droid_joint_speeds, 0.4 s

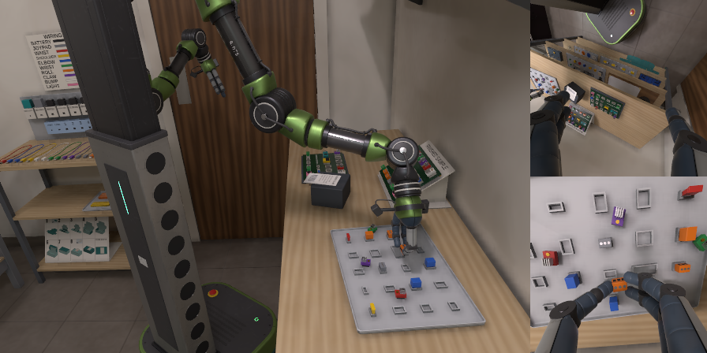R joints 75 17 63 -36 -67 -103, 162 -715 67, 4 3 -100, 77 64 5, 13, tips 0 -15 145, 12 15 146, -12 15 146. L joints 6 -3 130 0 -101 -132, 441 189 317, 0 -48 -88, 68 64 -35, 126, tips 0 75 145, 12 -74 147, -12 -74 147. Torso joints 801. Base. Camera -617 -991 679, 66 61 -44, 64 -76 -10

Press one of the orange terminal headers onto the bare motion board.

[-0.47, -0.41, 0.55, -0.02, -0.40, 0.33, 1.00, 0.000, 0.000, 0.000, 0.000, 0.000, 0.000, 0.000, 0.000, 0.000, 0.00, 0.00, 0.00, 0.00, 0.00, 0.00, 0.00, 0.000, 0.000, 0.000, 0.000, 0.000, 0.000, 0.000, 0.000, 0.000, 0.000, 0.000, 0.000, 0.000]
